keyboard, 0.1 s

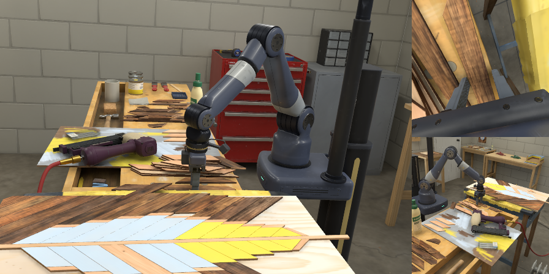R 7 589 1229, 0 100 1, 10 1 -100, 45. Base. Camera 1481, 2 33 94, 100 -7 0

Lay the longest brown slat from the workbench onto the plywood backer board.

-
